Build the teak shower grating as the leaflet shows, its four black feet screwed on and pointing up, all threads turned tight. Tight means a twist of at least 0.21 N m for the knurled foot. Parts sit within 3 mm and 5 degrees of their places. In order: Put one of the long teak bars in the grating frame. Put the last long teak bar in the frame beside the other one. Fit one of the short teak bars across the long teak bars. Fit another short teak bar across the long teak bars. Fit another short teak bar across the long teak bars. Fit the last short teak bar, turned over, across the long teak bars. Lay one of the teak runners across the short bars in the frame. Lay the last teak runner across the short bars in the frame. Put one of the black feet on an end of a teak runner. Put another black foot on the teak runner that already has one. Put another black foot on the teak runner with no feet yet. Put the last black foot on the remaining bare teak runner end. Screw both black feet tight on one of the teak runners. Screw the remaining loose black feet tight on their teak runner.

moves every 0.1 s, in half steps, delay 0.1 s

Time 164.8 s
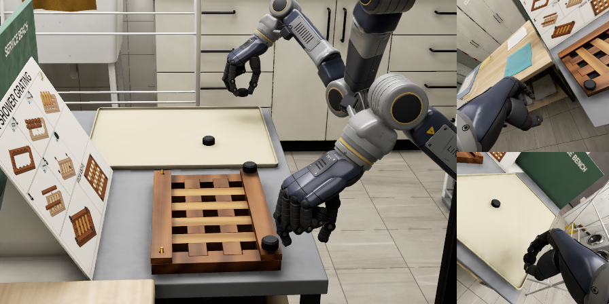C524 R509648689500600500404500473022t516527624i523565625m506564626r490542556l478542551e574636649 L532631475500600500597500524025t514481625i515425626m507456574r490460566l479461560e615631480

R486498462
R476498432
R467498406
R463498392
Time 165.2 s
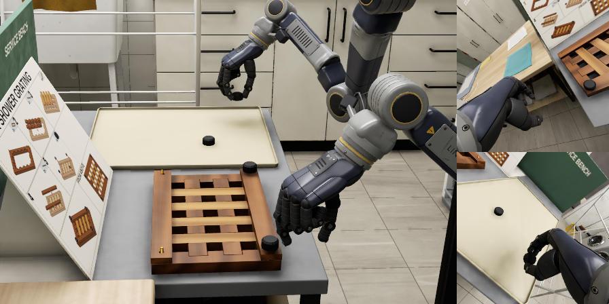C524 R503648675500600500404500473022t516527624i523565625m506564626r490542556l478542551e574639643 L532631475500600500597500524025t514481625i515425626m507456574r490460566l479461560e615631480

R461496388
R460496389
R460496389
R460496389
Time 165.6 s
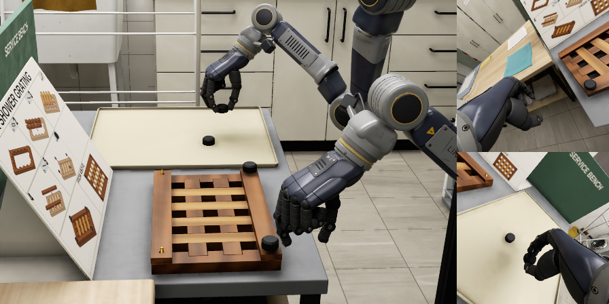C524 R494647650500600500404500473022t516527624i523565625m506564626r490542556l478542551e574641635 L532631474500600500597500524025t514481625i515425626m507456574r490460566l479461560e615631480

R460498389
R460498389
R460496389
R460496391e465492510
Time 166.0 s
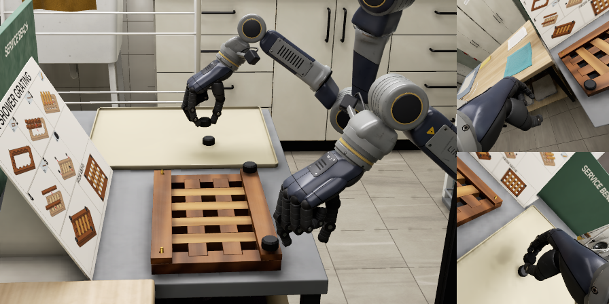C524 R484647625500600500404500473022t516527624i523565625m506564626r490542556l478542551e571640634 L532631474500600500597500524025t514481625i515425626m507456574r490460566l479461560e615631480

R460498391e457488512
R460498391
R461498388i500495498m499492496r500501500
R460498391
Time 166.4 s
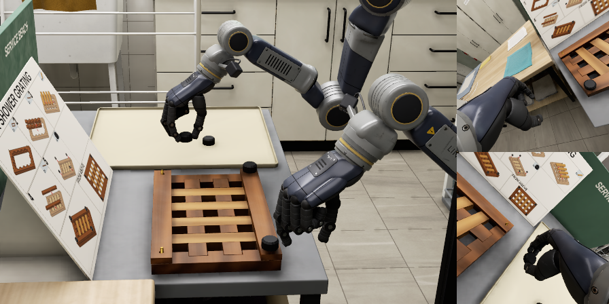C524 R475647601500600500404500473022t516527624i524564625m506564626r490543556l478542551e559637635 L532631474500600500597500524025t514481625i515425626m507456574r490460566l479461560e615631480

R462500395
R470506413m500494498
R479514435
R487518464
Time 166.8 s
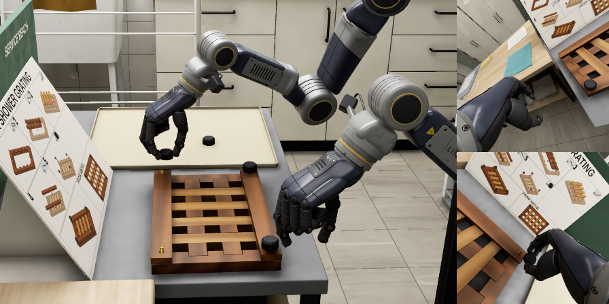C524 R468648581500600500404500473022t516527624i524564625m506564625r490543556l478542551e548633631 L532631474500600500597500524025t514481625i515425626m507456574r490460566l479461560e615631480

R496516486
R501508497
hold
hold
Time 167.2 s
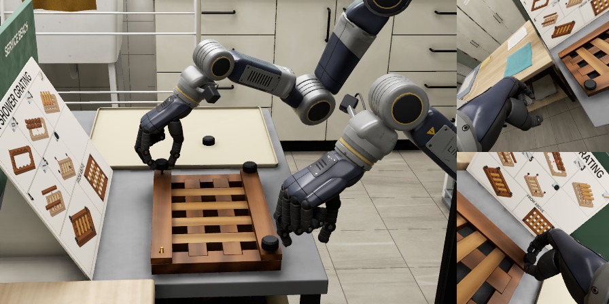C524 R467651579500600500404500473022t516527624i524564625m506564625r490543556l478542551e548633630 L532631474500600500597500524025t514481625i515425626m507456574r490460566l479461560e616631480

hold
hold
R502498504
R500498504
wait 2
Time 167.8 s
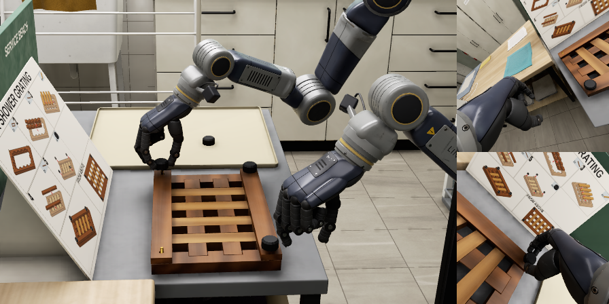C524 R467650579500600500404500473022t516527624i524564625m506564625r490543556l478542551e548633630 L532631474500600500597500524025t514481625i515425626m507456574r490460566l479461560e616631480

hold
R504502500
R504504500
R503508501
R503508501
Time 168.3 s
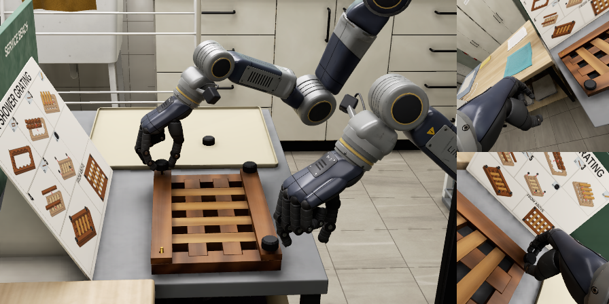C524 R467652579500600500404500473022t516527624i524564625m506564625r490543556l478542551e549633630 L532631474500600500597500524025t514481625i515425626m507456574r490460566l479461560e616631480

R503508501
R503506501
R503506501
R501504502
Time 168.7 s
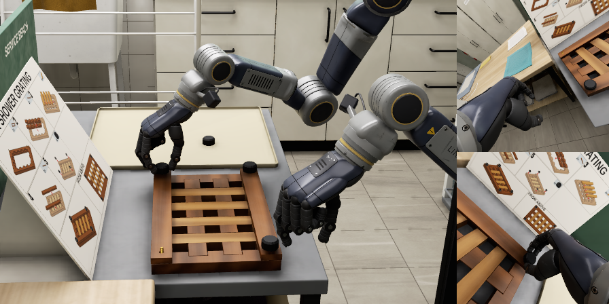C524 R467653579500600500404500473022t516527624i524564625m506564625r490543556l478542551e549634630 L532631474500600500597500524025t514481625i515425626m507456574r490460566l479461560e616631480

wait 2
Rt500506499i499498500m500496499
Rt500501500i499500500m500499500
Rt500499500i500501500m500502500
Rt500498500i501503500m500503500
Rt500497500i501504500m500504500
Rt500494500i500506500m500507500r500499502l500499501
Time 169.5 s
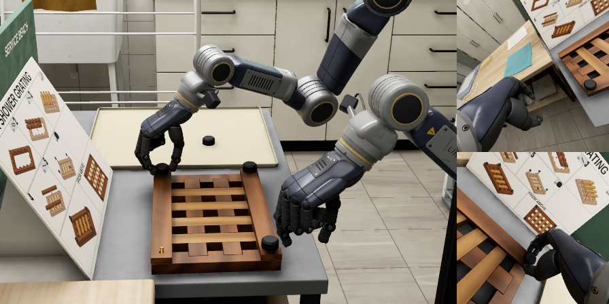C524 R467654579500600500404500473027t516524625i524567625m506566625r490543556l478542551e549634630 L532631474500600500597500524025t514481625i515425626m507456574r490460566l479461560e615631480

Rt500496500m500506500r500500504l500498505
Ri499504500r500499504l500499504
Rt499500500l501498504
Rr500497504l501499504
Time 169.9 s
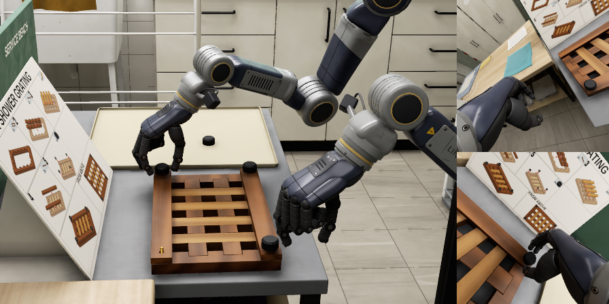C524 R467654579500600500404500473038t516520625i524572625m506573625r490542560l478540555e550634630 L532631474500600500597500524025t514481625i515425626m507456574r490460566l479461560e615631480

R503496501r500498504l501499504
R503490501r500499504
R503480507
R506470515r500500502
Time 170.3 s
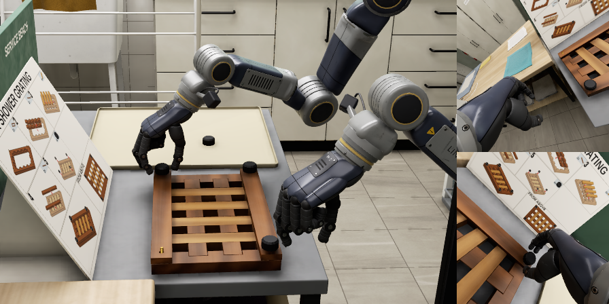C524 R467652579500600500404500473038t515520625i524573625m506573625r490540565l479539559e549634630 L532631474500600500597500524025t514481625i515425626m507456574r490460566l479461560e615631480

R513470536502500499500m501501500
R524476562
R533486584e543516525
R538494599
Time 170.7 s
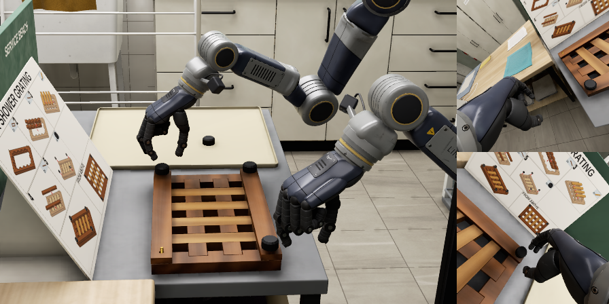C524 R471647589500600500404500473038t515520625i524573625m507574625r490540566l479539559e554635634 L532631474500600500597500524025t514481625i515425626m507456574r490460566l479461560e616631480

R540498605
R540500605
R540500605
R538500605
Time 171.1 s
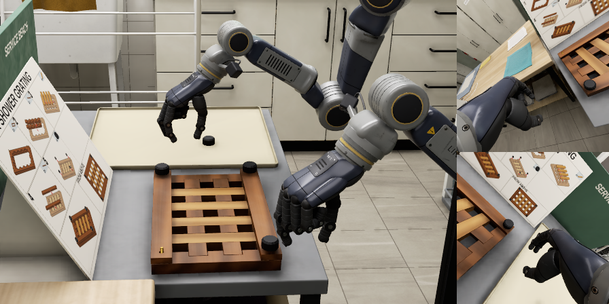C524 R479646612500600500404500473038t515520625i524573625m507574625r490540566l479539559e567639635 L532631475500600500597500524025t514481625i515425626m507456574r490460566l479461560e615631480

R538502601
R534506592
R529516573
R518526549
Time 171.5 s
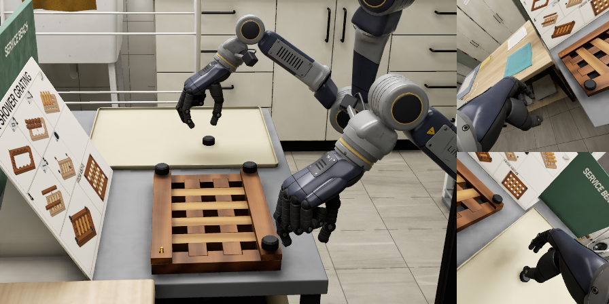C524 R487647633500600500404500473038t515520625i524573625m507574625r490540566l479539559e574641633 L532631474500600500597500524025t514481625i515425626m507456574r490460566l479461560e615631480

R512526528500500500500
R505520513
R502512506
hold
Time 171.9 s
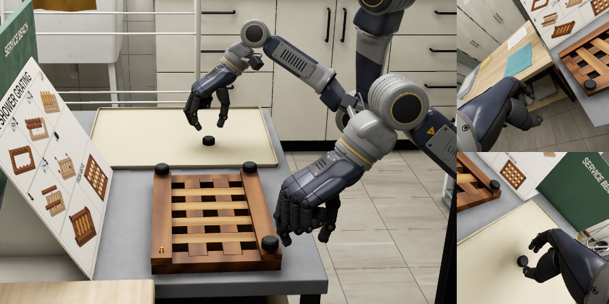C524 R489653638500600500404500472038t515520625i524573625m507574625r490540566l479539559e577641631 L532631474500600500597500524025t514481625i515425626m507456574r490460566l479461560e615631480

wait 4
R502500499
hold
hold
R502498499
hold
hold
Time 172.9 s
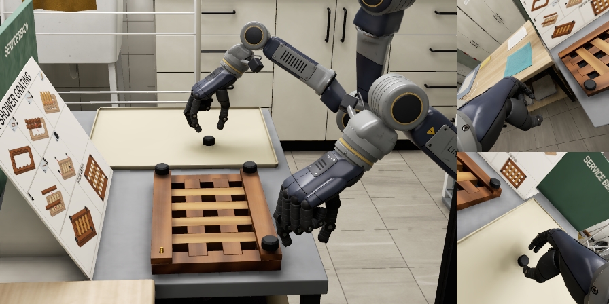C524 R489653638500600500404500472038t515520625i524573625m507574625r490540566l479539559e577641631 L532631474500600500597500524025t514481625i515425626m507456574r490460566l479461560e615631480

R503506501
R503514501
R503522501
R500526500
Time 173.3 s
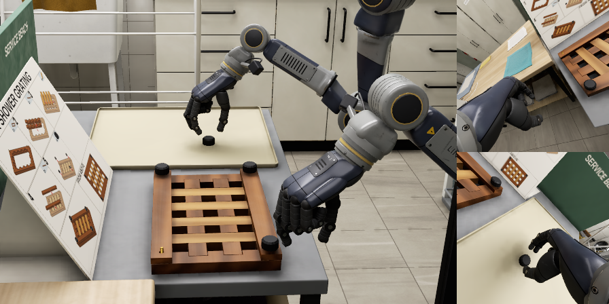C524 R489656638500600500404500472038t515520625i524573625m507574625r490540566l479539559e578642630 L532631474500600500597500524025t514481625i515425626m507456574r490460566l479461560e615631480

R500526500
R503522501
R503516501
R501510502
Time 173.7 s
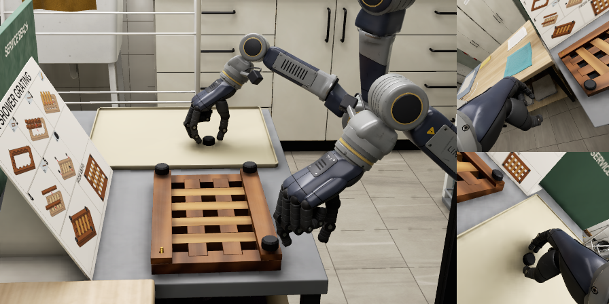C524 R489661638500600500404500472038t515520625i524573625m507574625r490540566l479539559e580642628 L532631474500600500597500524025t514481625i515425626m507456574r490460566l479461560e615631480

hold
hold
Rt500505500i500497501m500496500
Rt500506500i500496501m500495500
Rt500506500i500495500m500495500
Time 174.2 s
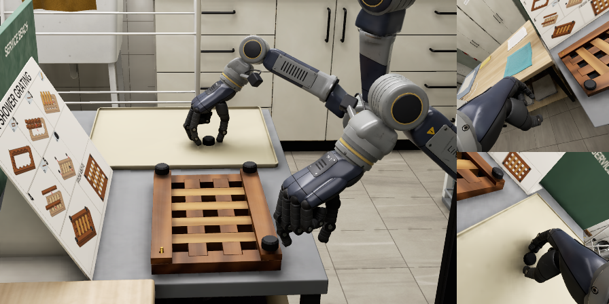C524 R489661638500600500404500472034t515522625i524572626m507572625r490540566l479539559e580642628 L532631474500600500597500524025t514481625i515425626m507456574r490460566l479461560e615631480

Rt500506500i500493500m500495500
Rt500505500i500493500m500495500
Rt500501500i500494500m500497500
Rt500504499i500498499
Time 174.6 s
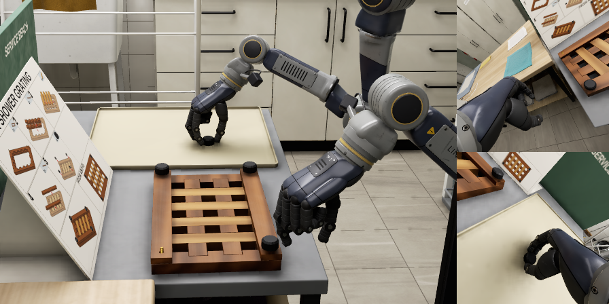C524 R489661638500600500404500472024t515526625i524565626m507567626r490540566l479539559e580642628 L532631474500600500597500524025t514481625i515425626m507456574r490460566l479461560e615631480

Rt501509497i499497498m499497498r500500498l500501499
Rt501514496i499496498m499495498r500500497l500500497
Ri499494499l501500497
Rr500500497l501501497
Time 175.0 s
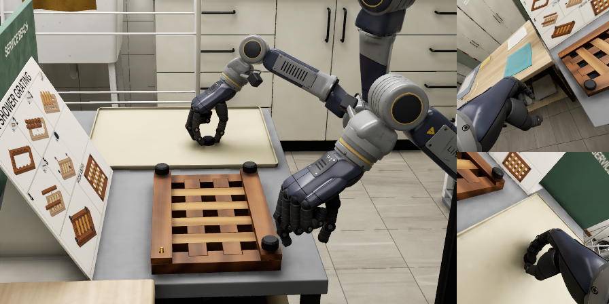C524 R489661638500600500404500472023t515528624i524565625m506566625r490540564l479539557e580642628 L532631474500600500597500524025t514481625i515425626m507456574r490460566l479461560e615631480

R503492501i499493498m500494498r500500497l501501498
R503482501r500500497l500500498
R502464499r500500497l500500498
R500448500
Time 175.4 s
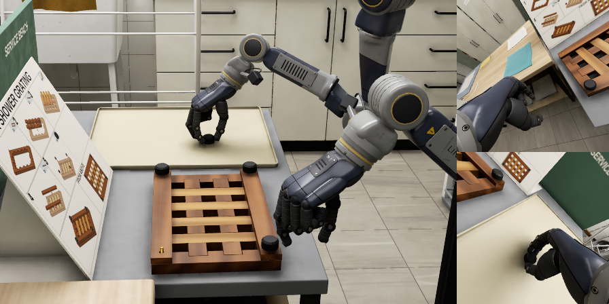C524 R489659638500600500404500472022t515528624i524565625m506566625r491540560l479540554e579642629 L532631474500600500597500524025t514481625i515425626m507456574r490460566l479461560e615631480

R501444502r500501497l500501498
R503450501
R502470499e487496521
Rr499501499l500501499
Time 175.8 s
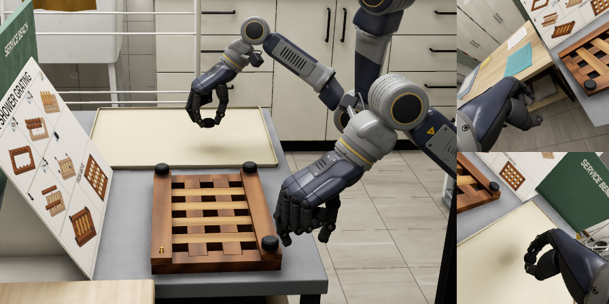C524 R489648638500600500404500472022t515528624i524565625m506566625r491541557l479540552e574641634 L532631474500600500597500524025t514481625i515425626m507456574r490460566l479461560e615631480

hold
hold
Rr500501499 B499504495
B498516483
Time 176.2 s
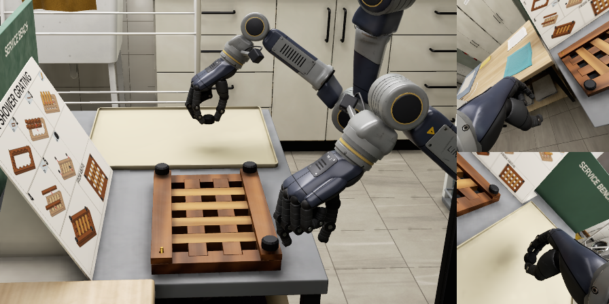C524 R489648637500600500404500472022t515528624i524565625m506566625r490541557l478541551e575641634 L532631475500600500597500524025t514481625i515425626m507456574r490460566l479461560e615631480

B497531467
R506494493 B496540458
B496539459
B497529470
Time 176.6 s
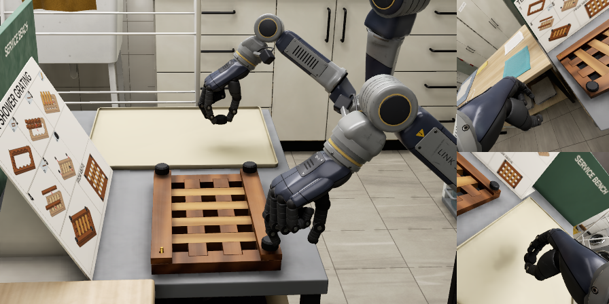C524 R501647637500600500402500482022t515528624i524565625m506566625r490542556l478541551e586641624 L527631471500600500599500514025t514481625i515425626m507456574r490460566l479461560e610631466

B499513486
hold
hold
hold
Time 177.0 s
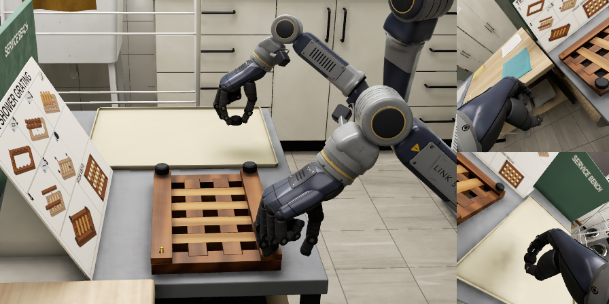C524 R504648637500600500401500486022t515528624i524565625m506566625r490542556l478541551e588641622 L524631469500600500599500510025t514481625i515425626m507456574r490460566l479461560e607631463

hold
hold
hold
hold
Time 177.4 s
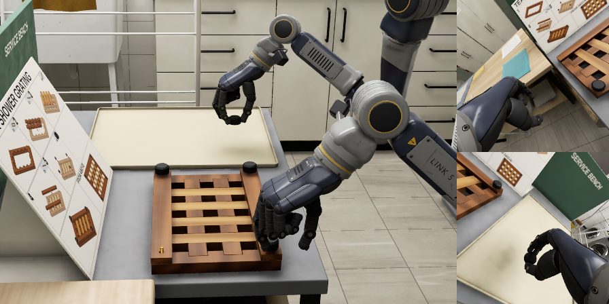C524 R505647636500600500401500486022t515528624i524565625m506566625r490542556l478541551e589641621 L525631469500600500599500510025t514481625i515425626m507456574r490460566l479461560e608631463

hold
hold
R500498485
R494498461
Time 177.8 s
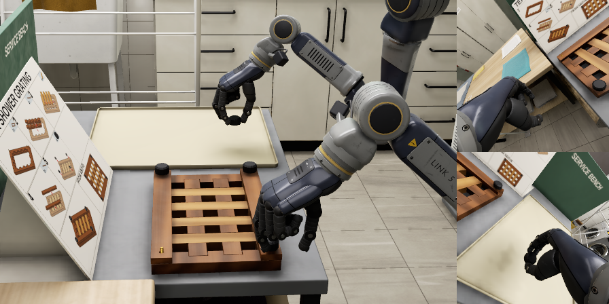C524 R505648637500600500401500486022t515528624i524565625m506566625r490542556l478541551e589641621 L525631469500600500599500510025t514481625i515425626m507456574r490460566l479461560e608631463

R486498432
R482498406
R479498394
R477496390500502500500
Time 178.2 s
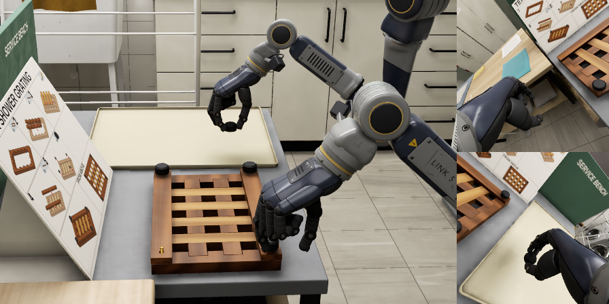C524 R501647620500600500401500486022t515528624i524565625m506566625r490542556l478541551e588641619 L525631469500600500599500510025t514481625i515425626m507456574r490460566l479461560e608631463

R477496388
R478498387
R479498389
R477498390e442486507
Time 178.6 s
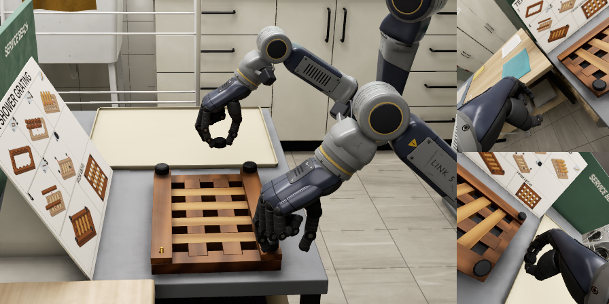C524 R496647595501600500401501487022t515528624i524565625m506566625r490542556l478541551e580640620 L525631469500600500599500510025t514481625i515425626m507456574r490460566l479461560e608631463

R477498388499502503500e434480502
R477498388
R477498390
R479496389
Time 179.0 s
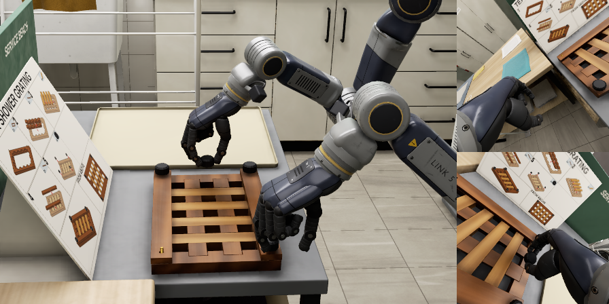C524 R490647570500600501401500488022t515528624i524565625m506566625r490542556l478541551e564635618 L525631469500600500599500510025t514481625i515425626m507456574r490460566l479461560e608631463

R479496389
R477498390498502501500
R477498390
R477496390
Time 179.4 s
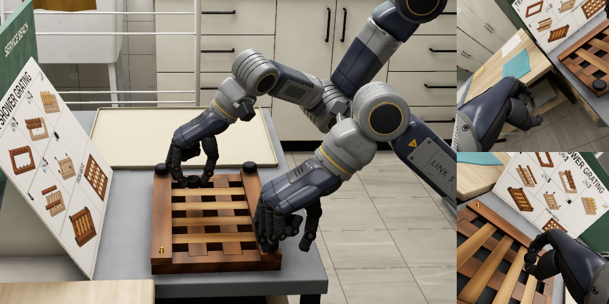C524 R484647546500600501401500489022t515528624i524565625m506566625r490542556l478541551e550627606 L525631469500600500599500510025t514481625i515425626m507456574r490460566l479461560e608631463

R477496390e448448429
R477496390
R479498394498502501500
R479502400
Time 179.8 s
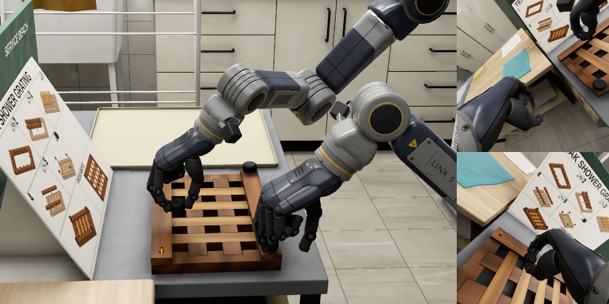C524 R479646521500600500401500489022t515528624i524565625m506566625r490542556l478541551e541615589 L525631469500600500599500510025t514481625i515425626m507456574r490460566l479461560e608631463

R484510422
R489516448
R494518474
R497516493
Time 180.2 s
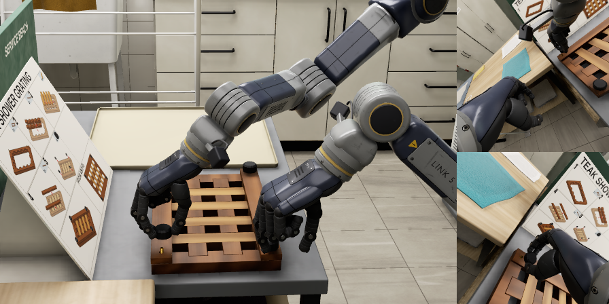C524 R476649504500600500401500490022t515528624i524565625m506566625r490542556l478541551e540607577 L525631469500600500599500510025t514481625i515425626m507456574r490460566l479461560e608631463

hold
hold
hold
R503500501
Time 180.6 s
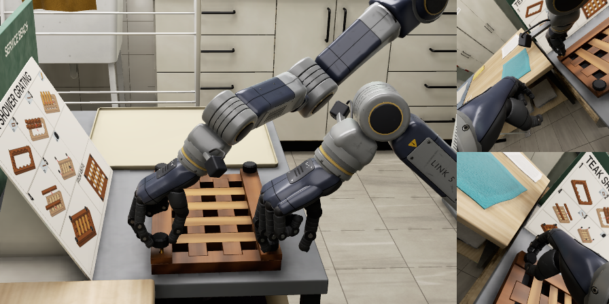C524 R475651504500600500401500490022t515528624i524565625m506566625r490542556l478541551e540608576 L525631469500600500599500510025t514481625i515425626m507456574r490460566l479461560e608631463

hold
hold
R504502500t500511497m500494497r500501500
R506504500
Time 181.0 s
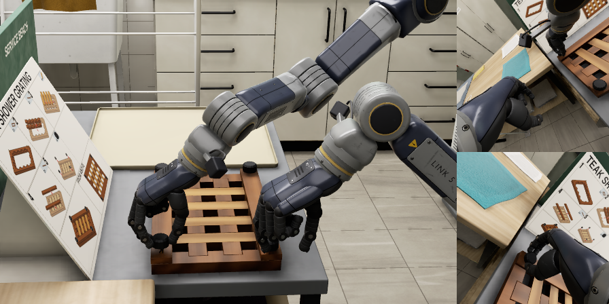C524 R475651504500600500401500490022t514528624i524565625m506566625r490542556l478541551e540608576 L525631469500600500599500510025t514481625i515425626m507456574r490460566l479461560e608631463

R504508500
R503508501
R503506503
R502504504
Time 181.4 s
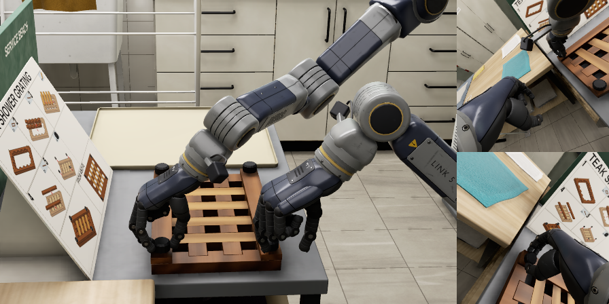C524 R476653503500600500401500490022t514528624i524564625m506566625r490543556l478541551e541608576 L525631469500600500599500510025t514481625i515425626m507456574r490460566l479461560e608631463

R502504504
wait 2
Rt501506499i499497499m500497499
Rt500499500i500499500m500499500
Rt500498500i500501500m500501500
Rt500497500i500503500m500503500
Rt500497500i500504500m500504500
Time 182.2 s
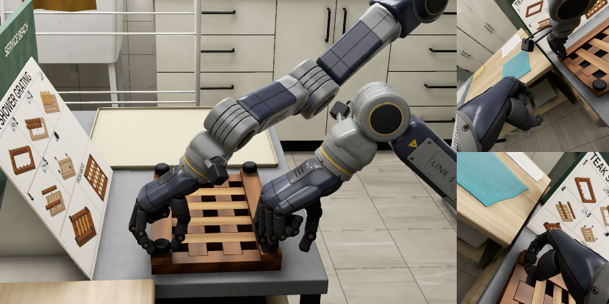C524 R476654503500600500401500490026t514525624i524566625m506567625r490543556l478541551e541608576 L525631469500600500599500510025t514481625i515425626m507456574r490460566l479461560e608631463

Rt500495500i500507500m500506500r500499502l500499501
Rt501496500m500504500r500498504l501497503
Rr500499503l500498505
Rr500499506l500499503
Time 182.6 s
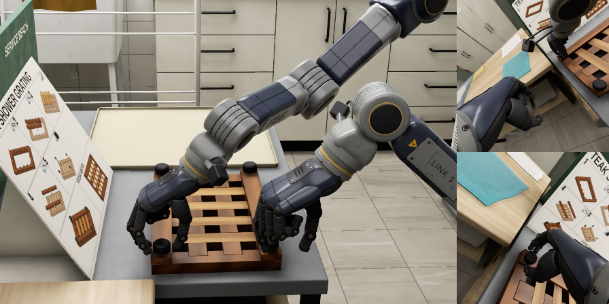C524 R476654503500600500401500490037t514521624i524573625m506573625r490541559l479539553e541608576 L525631469500600500599500510025t514481625i515425626m507456574r490460566l479461560e608631463

Rr500499505l500500502
Rr500499505l501500502
hold
Rl500500502
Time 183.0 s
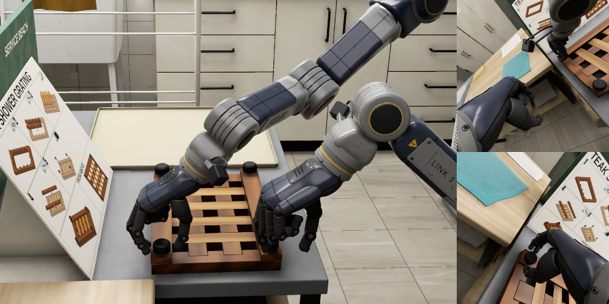C524 R476654503500600500401500490038t515520624i524573625m506573625r490540565l479539557e541608576 L525631469500600500599500510025t514481625i515425626m507456574r490460566l479461560e608631463

Rl500500502
hold
Rl500500501
hold
R502498504
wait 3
Lt501502500i500498500m500500501
Lt500508501i501491501m499499510
Lt500519501i504481501m498488533
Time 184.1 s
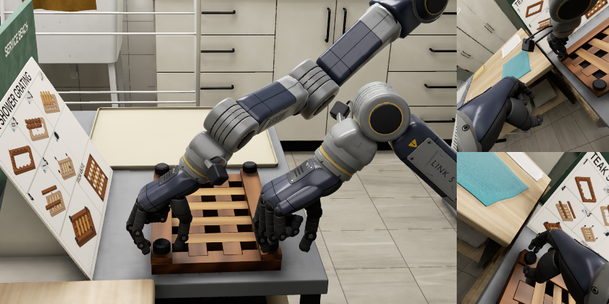C524 R476654504500600500401500490038t515520624i524573625m506573625r490540566l478539559e541608576 L525631469500600500599500510029t515483625i515422626m506457577r490460566l479461560e608631463

Lt500526499i506478500m499461547
Lt501523497i506481498m501442537
Li505488497m502456515
Lm501474501
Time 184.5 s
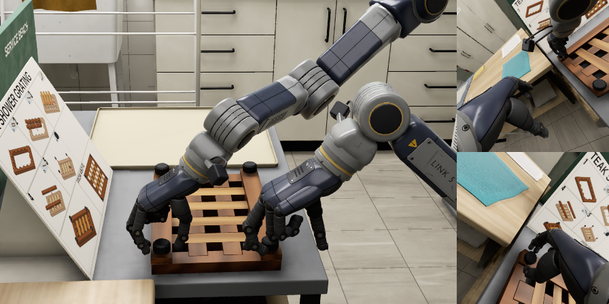C524 R476654504500600500401500490038t515520624i524573625m506573625r490540566l478539559e541608576 L525631469500600500599500510095t515511624i522397625m506404626r490460566l479461560e608631463

hold
Lm500495500
R503494503
R503488503
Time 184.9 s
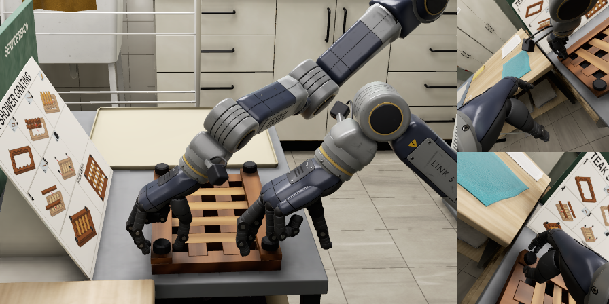C524 R476653504500600500401500490038t515520624i524573625m506573625r490540566l478539559e541608576 L525631469500600500599500510096t515512623i523397625m506394625r490460566l479461560e608631463

R501476508500498500500
R500464515500496500500
R497464534500486500500m500501500
R495474561500470500500
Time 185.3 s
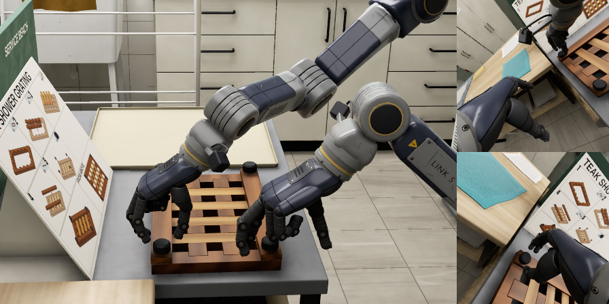C524 R475647507500600500401500485038t515520624i524573625m506573625r490540566l478539559e540609580 L525631469500600500599500510096t516512623i523397625m506394625r490460566l479461560e608631463

R494484583500456500500e493536592 L498500505500498500500t499492501i500507500m500509500
R492492595500448500500e499534600 L491500510500492500500t499488501i500511500m500512500
R492498599499444498500 L480504519500484500500t500485501i500511500m500512500
R492500599499442498500 L468510527500474500500t500487500i501510500m500512500
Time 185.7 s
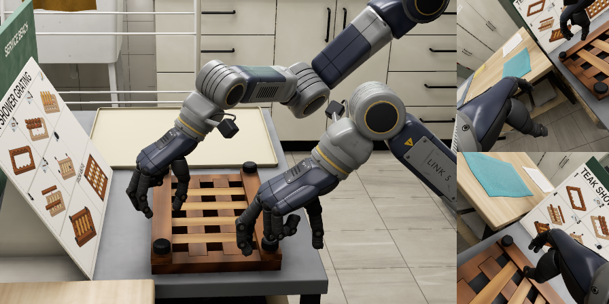C524 R474645526500600500413500450038t515520624i524573625m506574625r490540566l478539559e540617601 L522631471500600501599500516079t515500624i523408625m506405625r490460566l479461560e605631463

R491498597500440500500 L459512531498468501500t500487500i501512500m500512500
R489500598500440500500 L456512534498466501500t500487500i500511500m500512500
R490500600500442500500 L454512535500466500500t500488500i500511500m500512500
R492500599500442500500 L455512537500466500500t500498500i500501500m500501500
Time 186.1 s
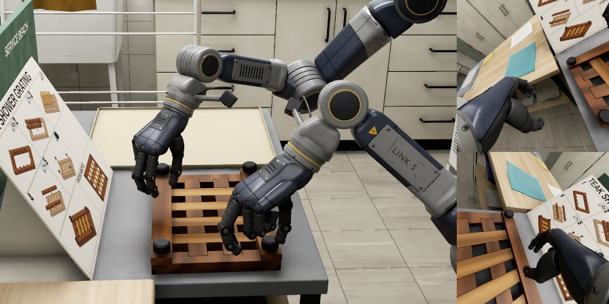C524 R471645548500600500443500418038t515520624i524573625m506574625r490540566l478539559e542619615 L512635478501600500592499540048t515484624i524421626m506421625r490460566l479461560e594630464

R492498599500440500500 L456512536498464501500t500494499i500503499m500503499r500499498l500499498
R492498599502440499500 L456512534499464503500t500498500i500503500m500504500r499500500l501500500
R492500595502444499500 L454512535501466502500t500497500i500504500m500505500r500500501e431480512
R494502587500448500500 L454512535500466500500i500501500m500500501r500500501l500500501
